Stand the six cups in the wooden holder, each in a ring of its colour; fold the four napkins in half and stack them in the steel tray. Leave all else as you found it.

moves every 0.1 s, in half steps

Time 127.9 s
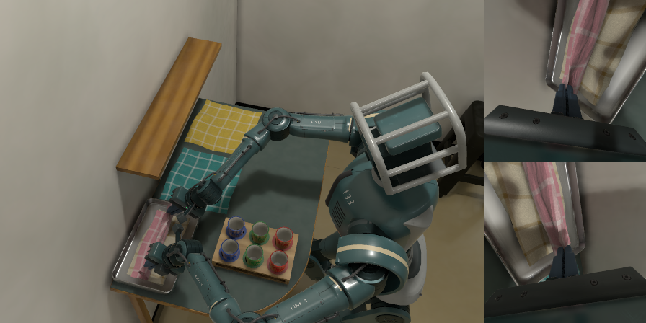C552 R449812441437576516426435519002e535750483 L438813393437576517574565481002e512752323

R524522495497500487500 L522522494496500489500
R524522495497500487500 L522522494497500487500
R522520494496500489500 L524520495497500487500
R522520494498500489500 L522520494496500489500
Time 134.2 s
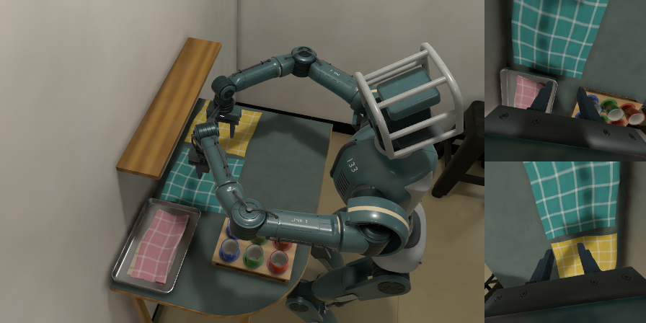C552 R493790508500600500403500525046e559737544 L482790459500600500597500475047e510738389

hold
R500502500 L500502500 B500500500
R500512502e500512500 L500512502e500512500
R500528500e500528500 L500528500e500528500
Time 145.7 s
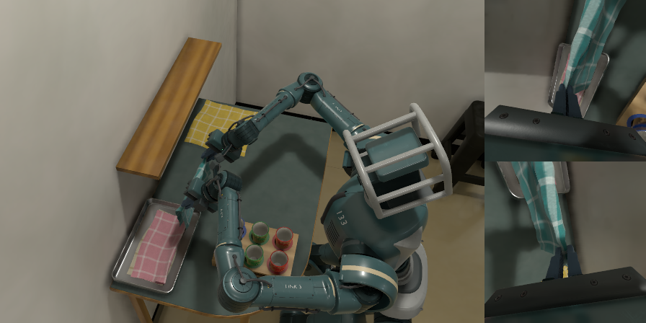C552 R477787479438577517426436519009e563749524 L464788431438577517574564481002e504745347

hold
hold
hold
hold
R497500495 L497500495
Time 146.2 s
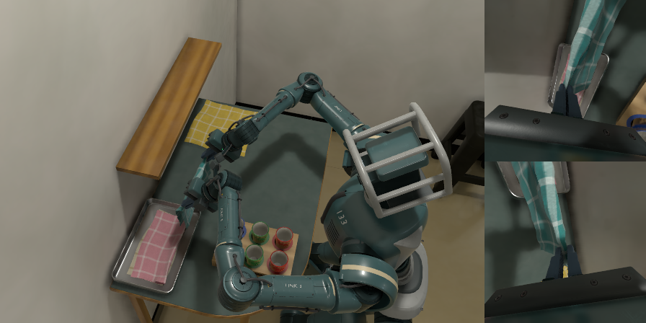C552 R477787479438577517426436519009e563749524 L464788432438577517574564481002e505745347

R492500488500500502500 L494500489500500502500
R486500479501500504500 L488502479501500504500
R481502472503500507500 L484502470501500506500
R477502464503500507500 L478502461503500507500
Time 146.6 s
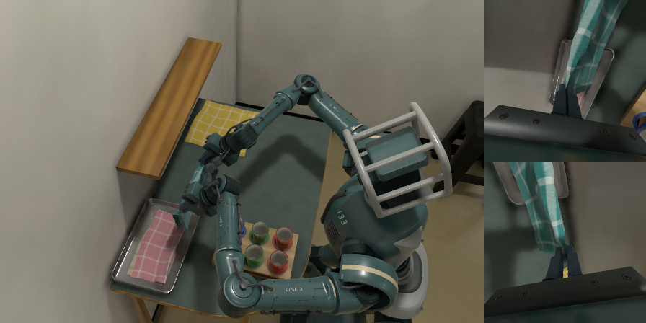C552 R474787475436575517428433519009e560749522 L462788428436575517573566481002e505746343

R472502459503500507500 L475502456503500507500
R469500453502500509500 L471502451502500509500
R466502450502500511500 L468504448502498511500
R464502449502498511500 L466504448502498511500
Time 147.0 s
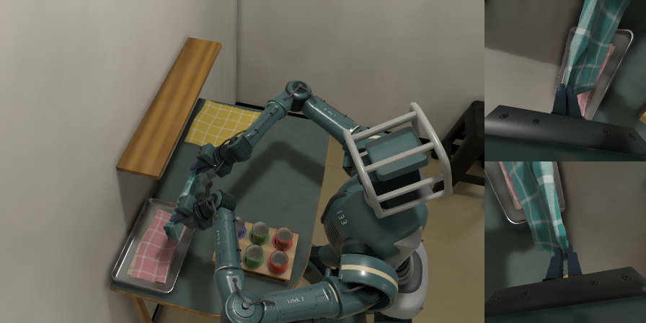C552 R468788465431570518432429518009e552750514 L456789417431570518568571482002e507748333

R463504451502500511500e466498456 L466502450502500511500e514504454
R465502454502500511500 L468502450502500511500
R464500456504500511500 L469502453502500509500
R467504462502500509500 L469504461502500509500
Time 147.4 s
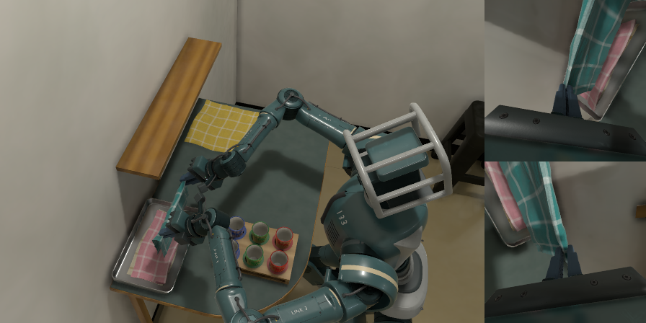C552 R461788456427565519437424517009e545750504 L450789408427565519563576483002e510750323

R468504467502500509500 L468504467502500511500
R469504471502498509500 L469504471502500509500
R470506475502498509500 L471506473502498509500
R470506479502500509500 L470506477502500509500
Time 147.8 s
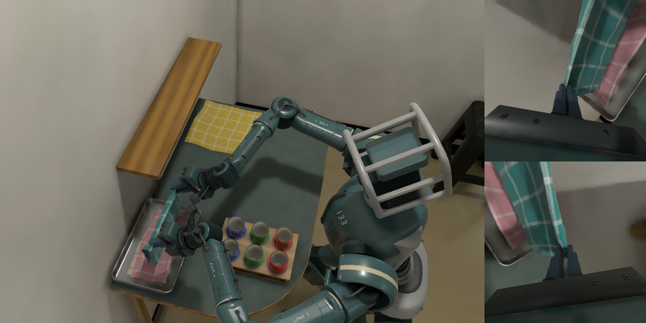C552 R453789448422559520442420515009e541752497 L442790400422559520558580485002e512753318

R468506479502500509500 L468506479502500509500
R467508481502500509500 L467508481502500509500
R468510485502500509500 L468510485502500509500
R471508492502500509500 L469508490502500509500
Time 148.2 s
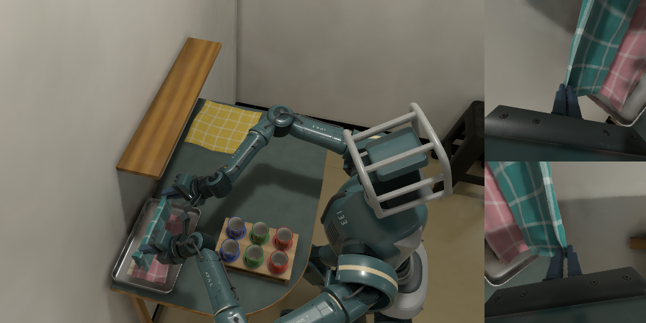C552 R446791444419554521448416514009e538755490 L435792396419554521552584486002e512756316

R474506497503500507500 L472508496501500506500
R473506503501500504500 L473506503501500504500
R472508506501500504500 L472506506501500504500
R474508509501500504500 L472508508501500506500
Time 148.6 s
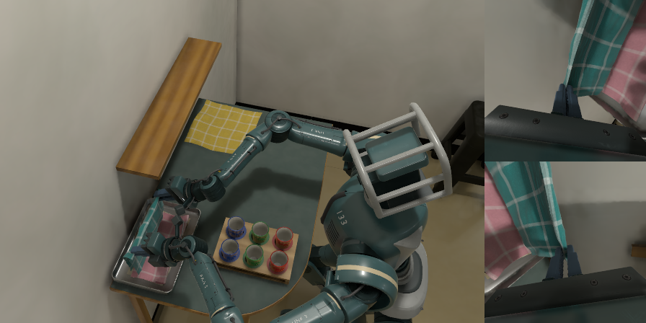C552 R440793444416550522451414513009e536757487 L429794396417551522549586487002e511758318

R474508509501500504500e495506487 L472508506501498506500
R474508507501500504500e497504487 L474506505
R478506508501500504500e496506489 L478506506502500502500
R485504505 L485506505
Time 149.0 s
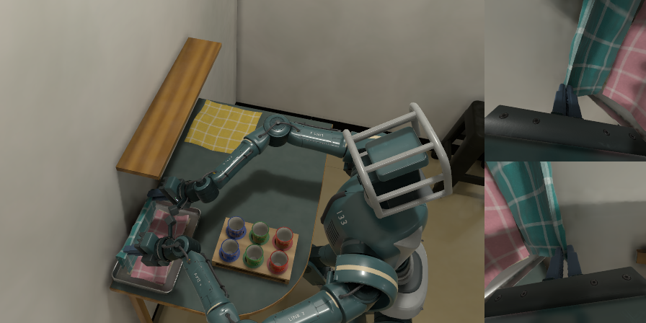C552 R434794445415547522454412512009e535759484 L423795397415548522546588488002e509760321

R489502504 L489502504502500502500
L494500501
R498500500
R500500500
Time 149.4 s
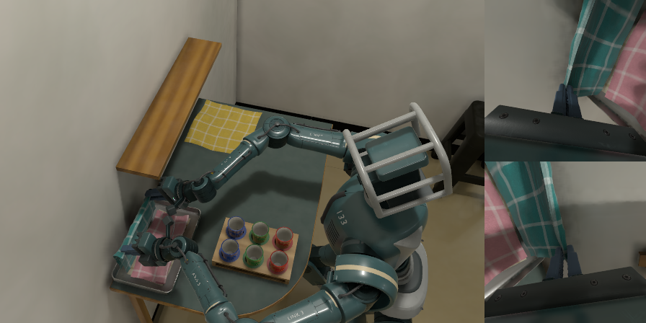C552 R432795446415547522454412512009e535759483 L422796398415547522545588488002e509760322

hold
hold
hold
hold
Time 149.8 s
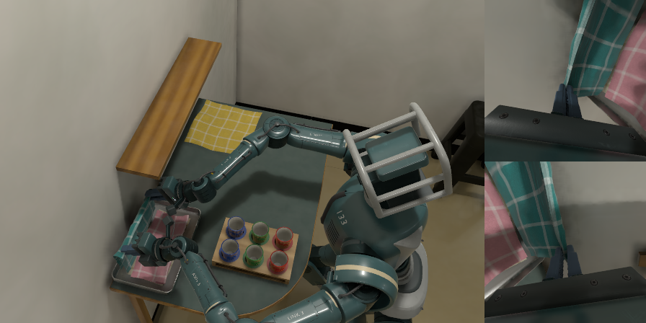C552 R433795446415547522454412512009e535759483 L422796398415547522545588488002e509760322

hold
R502502500 L502502500
R502504500 L504504499498500498500
R504506499498500498500 L507506497499500496500
R509508498499500494500 L509508498499500496500
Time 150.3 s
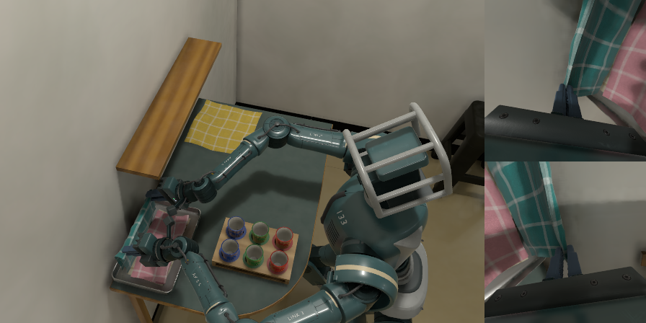C552 R433796445415548522453413512009e535760483 L423797397416549522547587488002e509760322

R511510498499500494500 L509510496499500496500e500492500
R511512498499500494500 L511512496497500493500
R511512496497500493500 L513512497497500493500
R513514497498500491500 L513514497498500491500
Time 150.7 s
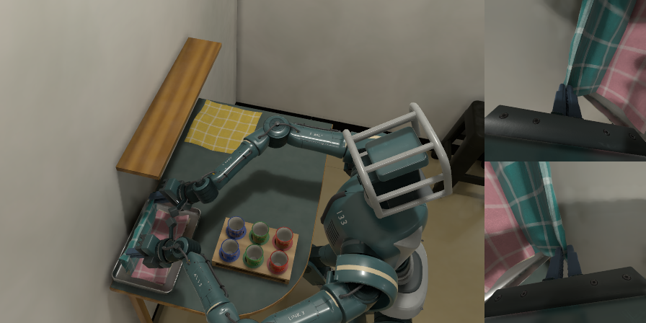C552 R436798445418553521449415513009e535760484 L426799397418553521551585486002e510759321

R515516495498500491500 L515516495498500491500
R517516495498500489500 L517516495498500489500
R520518494496500489500 L520518494498500489500
R522520494497500487500 L522518494496500489500
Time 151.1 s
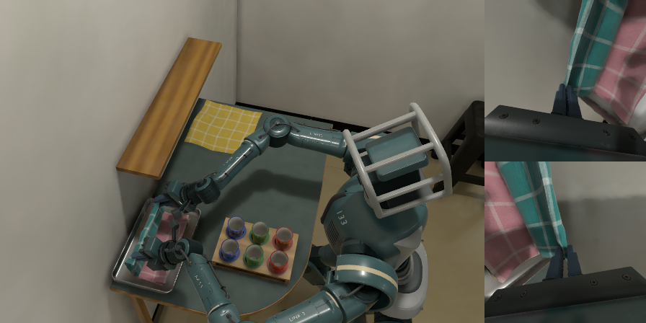C552 R440802444422560520442420515009e536760485 L430803396422560520558580485002e510759320

R522522494497500487500 L522520494497500487500
R522520494496500489500 L520518494497500487500
R522518494496500489500 L520518494496500489500
R521518496498500489500 L521518496496500489500
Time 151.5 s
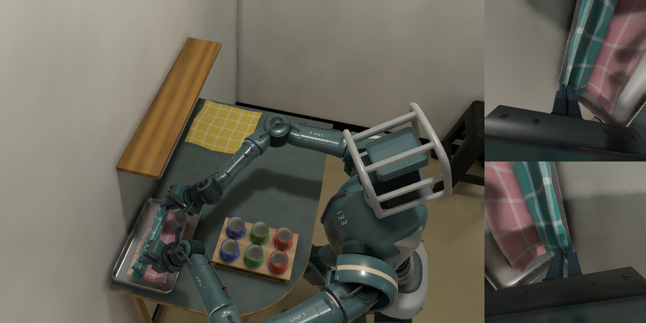C552 R445806442428567518435426517009e536761486 L434807394428567519565574483002e511759319

R519518496498500489500 L521518496498500489500
R520516494498502489500e502498500 L520518494498500489500
R522516494498502489500e502498500 L520518492496500489500
R524518493498500491500e501502504 L522518492496500491500
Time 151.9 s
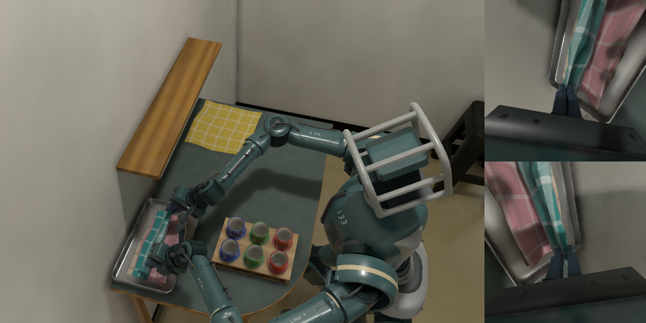C552 R449810441433572518430431518009e536762487 L439811393434573517570569481002e511758318

R524520495496500491500e505500507 L524520495498500491500
R524518495496500489500e501504506 L524520493498500489500
R522516494498500489500e501506504 L524518493498500489500
R522518494498500491500 L522516494498500491500
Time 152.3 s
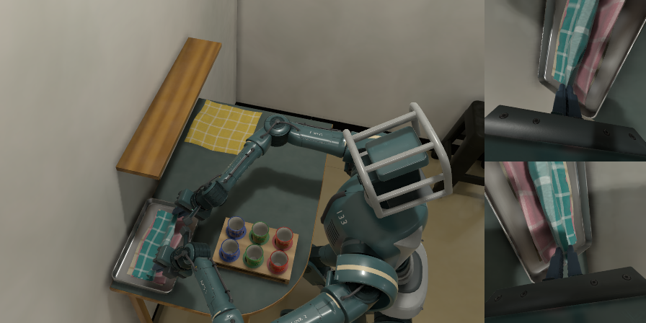C552 R454814440439577516425437520009e536763488 L444815392439577516575563480002e512759317

R522518494498500491500 L520516494498500491500
R519516496498500491500 L517516495498500491500
R515512495499500494500 L515512495497500493500
R513510497499500496500 L513510497497500495500
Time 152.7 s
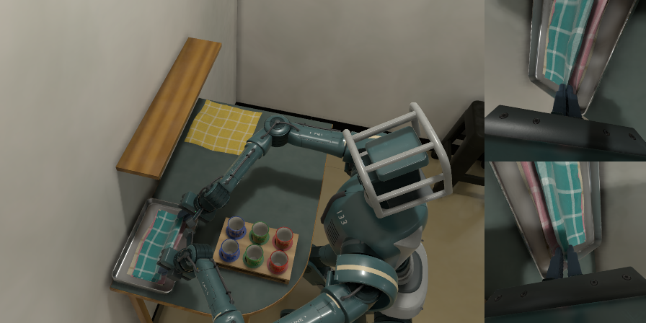C552 R458817439443581515422441520009e537764489 L448818391443581515578559479002e512759316

R511506498499500496500 L511508498499498496500
R506504499 L506506499
hold
hold
hold
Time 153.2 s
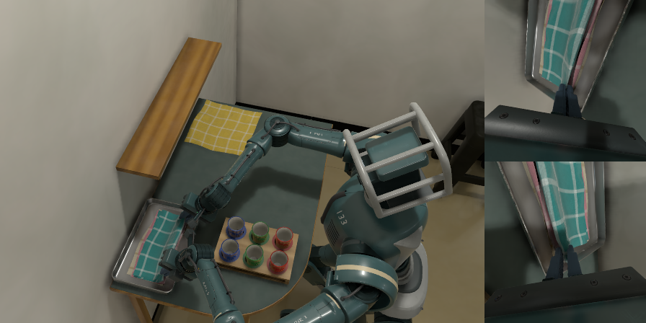C552 R459818439444582515421442521009e537764489 L449819391444582514579557480002e512760316

R500500500500500500521 L500500498500500500528
hold
hold
hold
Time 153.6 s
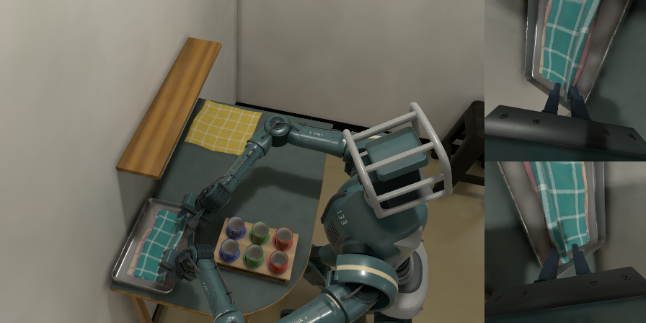C552 R459818439444582515421443521030e537764489 L449819390444582514579557480024e512760316

hold
hold
R502498500 L502496500
R504492499 L504492501
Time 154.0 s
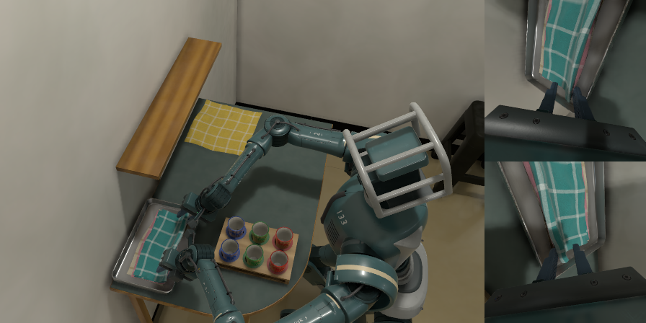C552 R460818439444582515421443521030e537764489 L449819390444582514579557480030e512759316

R509486498 L506486499
R513480497 L511480496
R515476495 L515476495
R518474493 L517474495
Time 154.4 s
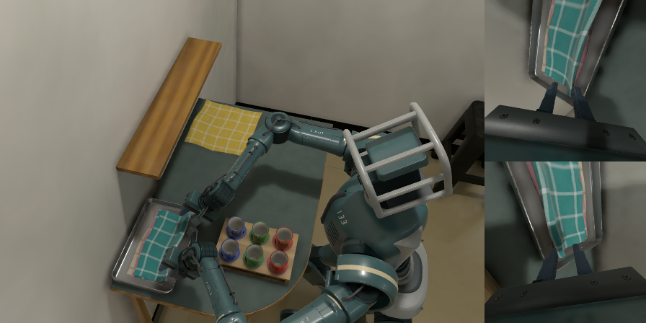C552 R463813438444582515421442520030e537762490 L452814390444582514579557480030e513758314

R517474495 L519476496
R515476497 L517476495
R515482499 L516480499e506484493
R513486505498500498500 L520484504498500498500
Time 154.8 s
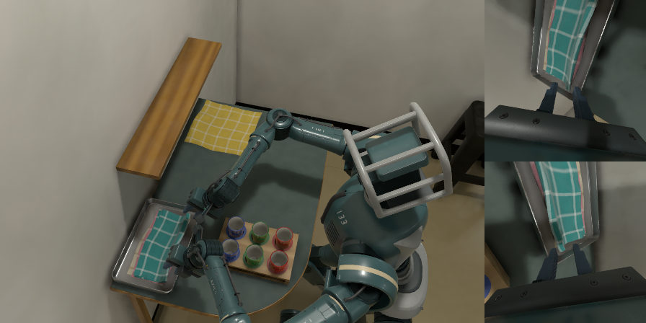C552 R466809437444582514421443521030e538759492 L456809389444582514579557480030e515755312

R516486513499498496503 L522486513499498496503
R519486524499496494500 L526488524499498494500
R522488533500496492505 L528488532499496494503
R524490544498496491500e522486541 L532488541500494492500
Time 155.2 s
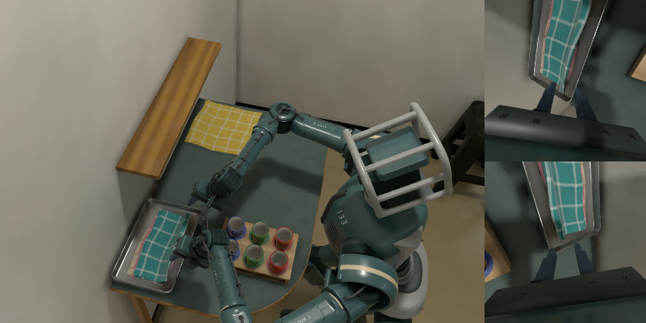C552 R470806443448585512417447519035e540758498 L462806395448584512582554481035e513753315

R526490550498494489500 L535488548498494489500
R529490555499492487500 L536488552497494487500
R528490559499492487503 L537490557499494487503
R530492561497494487500 L540490562499492487500e481482563
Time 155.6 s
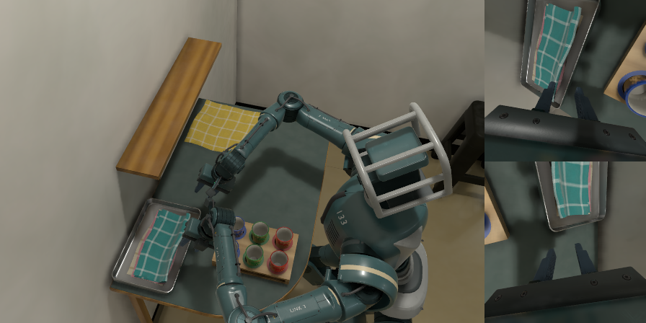C552 R476803456455589508412454515038e547756509 L470804407455589509588546485038e508751326

R530492563497494487500 L540490564499492485500e482482566
R529492565499492485500 L540490564497494485500e486484569
R528492563499492485503 L538492561497494487503
R528494561499494487500 L534492560499492487500
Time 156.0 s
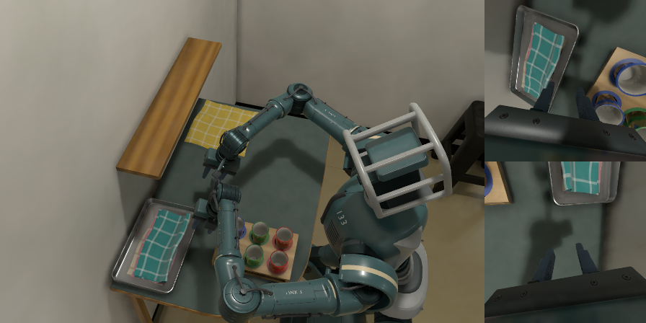C552 R483802470464593505407464510041e555755519 L478802421464593505593536489041e505747341

R527494559499494487500 L533494556499492487500
R523494554498494489500 L530496551498494489500
R519496547498494489503 L525496546500496492503
R517498538498496491500 L520496539500496492500
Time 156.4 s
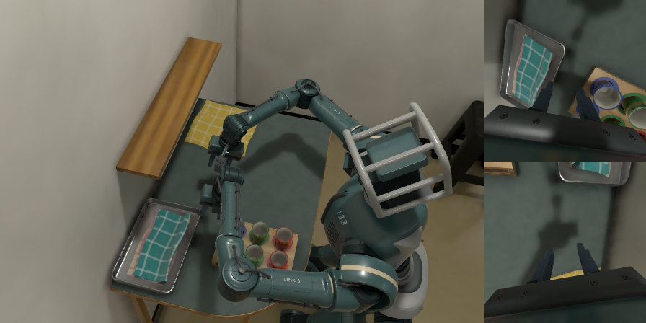C552 R487801481472596502404472506044e562756525 L484801432471596502596529493044e504747354

R512498529499498494500 L517496528499496494500
R508498520501498496500e509492506 L510498519499498496500
R504498509 L506498509
R501500504
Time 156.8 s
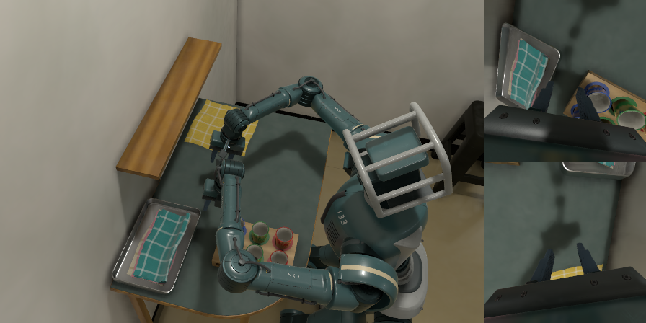C552 R489800485474596501404474505044e565755527 L486800435474597501596526494044e504747359

R502500502500500500503 L502500502502500500503
R500500500
L500500500500500500500
hold
hold
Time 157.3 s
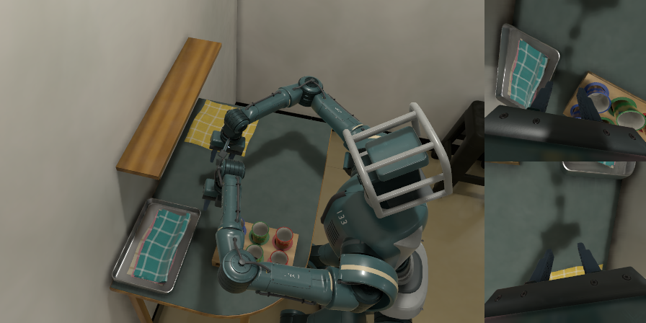C552 R489800485474596501404474505047e565755527 L486800435474597501596526495047e504747359

hold
B500497500
B500493500
B500488500
B500484500
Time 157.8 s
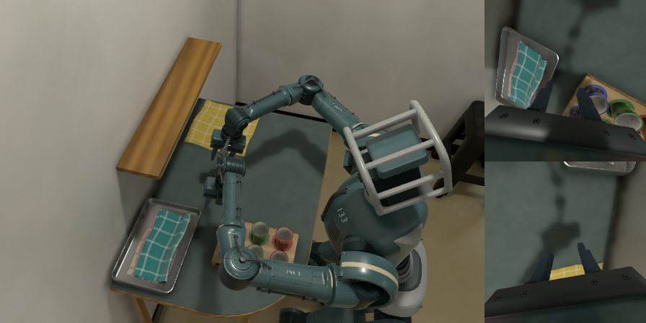C552 R489800487474596502404474505047e566755530 L487800437474597502596526495047e505747362

B501480500
B501476500
B501472500
L500500500 B500469500
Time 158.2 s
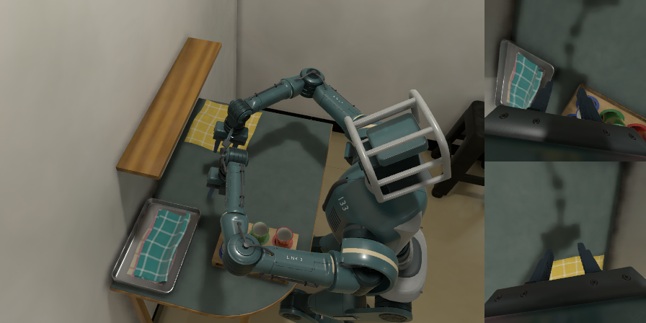C552 R492800498474596502404474505047e568755539 L489800448474597502596526495047e507747372

B500467500
B501466500
B501464500
B501463500
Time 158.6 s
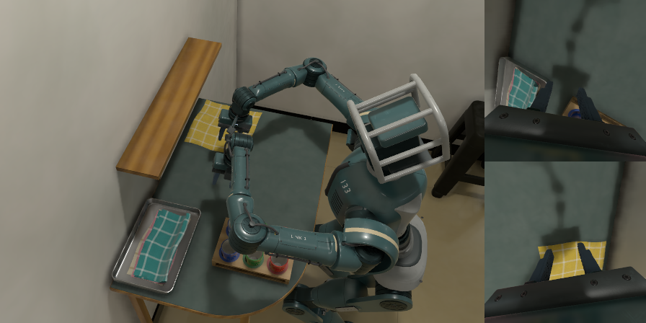C552 R495800510474596501404474505047e572755554 L493800461474597502596526495047e511747386

B501463500
B501464500
B500465501
B500467501
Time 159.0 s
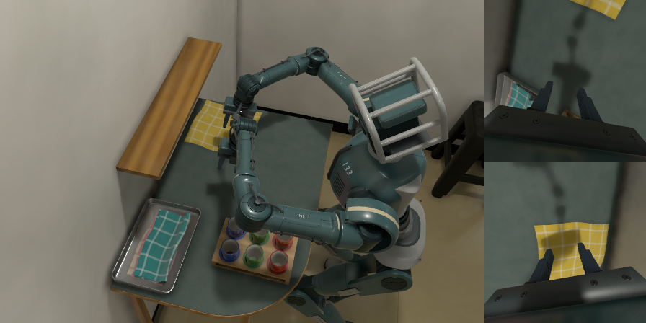C552 R500800528474596501404474505047e576755570 L497800478474597501596526495047e515747402

B501469500
B501472500
B500475500
B500479500
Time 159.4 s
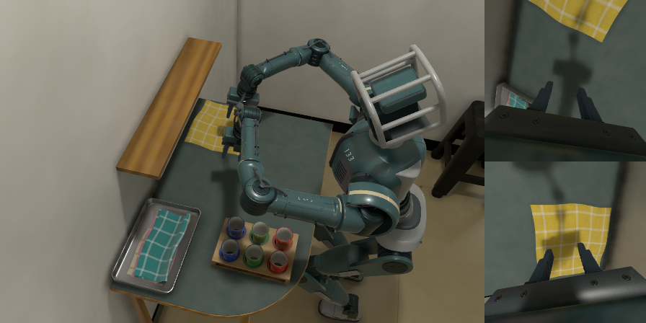C552 R503800540474596501404474505047e579755582 L500800490474597501596526495047e518747414

B500483500
B501487500
R500500500 B500492500
B500497499
